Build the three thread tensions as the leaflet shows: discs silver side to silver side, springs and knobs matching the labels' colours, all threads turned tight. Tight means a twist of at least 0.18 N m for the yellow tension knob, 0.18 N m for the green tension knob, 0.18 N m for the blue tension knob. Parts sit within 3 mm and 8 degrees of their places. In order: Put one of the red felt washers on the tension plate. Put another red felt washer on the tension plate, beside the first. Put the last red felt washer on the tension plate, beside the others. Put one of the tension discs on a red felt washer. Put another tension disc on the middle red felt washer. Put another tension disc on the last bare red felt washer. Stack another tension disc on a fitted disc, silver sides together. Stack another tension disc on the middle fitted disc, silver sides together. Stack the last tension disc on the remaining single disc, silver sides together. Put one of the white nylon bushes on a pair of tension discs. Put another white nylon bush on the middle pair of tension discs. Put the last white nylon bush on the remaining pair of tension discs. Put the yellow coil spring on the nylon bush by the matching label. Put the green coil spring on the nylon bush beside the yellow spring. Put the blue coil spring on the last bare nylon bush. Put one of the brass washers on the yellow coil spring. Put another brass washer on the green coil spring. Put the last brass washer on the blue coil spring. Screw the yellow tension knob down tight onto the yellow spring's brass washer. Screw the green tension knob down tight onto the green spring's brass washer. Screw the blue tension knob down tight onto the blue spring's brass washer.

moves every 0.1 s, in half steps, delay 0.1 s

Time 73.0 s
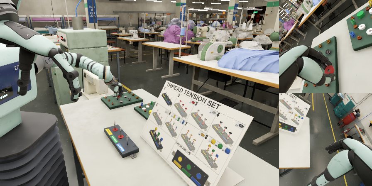C522 R460529323500600500599500484081t513490603i518589604m503590605e378511288 L469611510501600503446503416019t513477605i520446606m505444605e406565542

L538498399497532499500
L534498397497532499500
L529498398499530498500
L526498397499530498500
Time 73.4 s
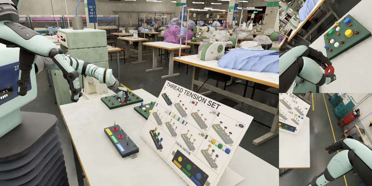C522 R460529323500600500599500484081t513490603i518589604m503590605e378511288 L478611488502600503428503431019t513477605i520446606m505444605e419575531

L523498395497532499500
L520496394497532499500
L515496395498530501500
L513498394500530500500
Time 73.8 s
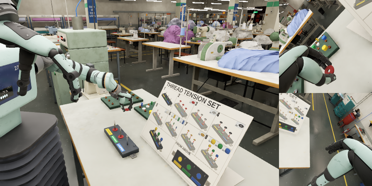C522 R460529323500600500599500484081t513490603i518589604m503590605e378511288 L483611465502600502414503449019t513477605i520446606m505444605e430581517

L509498392499530498500
L504498393497528499500
L502500397497526499500
L499500396497520499500
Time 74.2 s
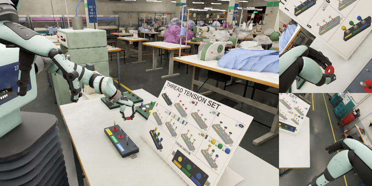C522 R460529323500600500599500484081t513490603i518589604m503590605e378511288 L485611442502600502405502469019t513477605i520446606m505444605e438584501

L496502406497512499500
L494504424497506499500
L494504446
L495508467
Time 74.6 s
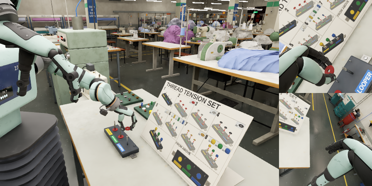C522 R460529322500600500599500484081t513490603i518589604m503590605e378511288 L485612423502600501403502476019t513477605i520446606m505444605e442585486

L497508485
L498502497
hold
hold
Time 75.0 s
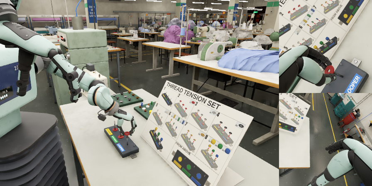C522 R460529323500600500599500484081t513490603i518589604m503590605e378511288 L485614419502600500403502476019t513477605i520446606m505444605e442586484

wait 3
L498496504
L499496506
hold
hold
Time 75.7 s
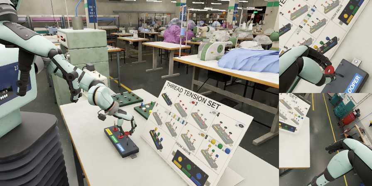C522 R460529323500600500599500484081t513490603i518589604m503590605e378511288 L485613420502600500403502477019t513477605i520446606m505444605e442586485

hold
L497502499502500499500
L497506499
L497508499
L498508501
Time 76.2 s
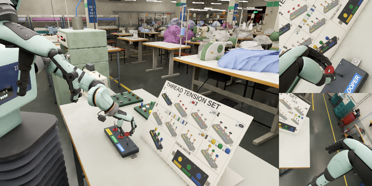C522 R460529323500600500599500484081t513490603i518589604m503590605e378511288 L485615419503600501403503476019t513477605i520446606m505444605e442586484

hold
hold
hold
L497504502499500498500
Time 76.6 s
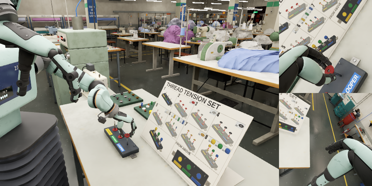C522 R460529323500600500599500484081t513490603i518589604m503590605e378511288 L485616419503600501403503477019t513477605i520446606m505444605e442587485

L497514502
L498526501499500498500
L498532501499500496500
L497530502
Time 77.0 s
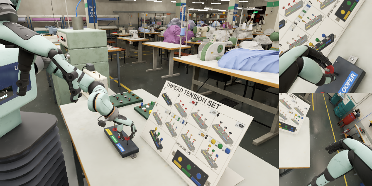C522 R460529323500600500599500484081t513490603i518589604m503590605e378511288 L485622419505600501403505476019t513477605i520446606m505444605e440588485

L497524502
L498516501499500498500e502498503
L498508501
L499502503
